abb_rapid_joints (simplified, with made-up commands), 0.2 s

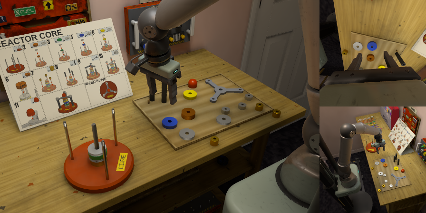R joints -13 16 22 114 -19 56 -63, 424 194 994, 6 -17 -98, 95 31 0, 65. Torso joints 500. Base. Camera -211 582 1479, 70 -42 -58, -51 -86 1
MoveAbsJ [-13.2,15.6,21.5,113.9,-18.8,55.7,-62.8], v10, fine, tool0;
g_MoveTo 64.7;
Set_torso [500.1];
Set_base [0.0,0.0,0.0];

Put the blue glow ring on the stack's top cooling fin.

MoveAbsJ [-6.6,17.6,21.4,118.4,-12.3,46.1,-71.0], v300, fine, tool0;
Set_base [0.0,-0.2,0.0];
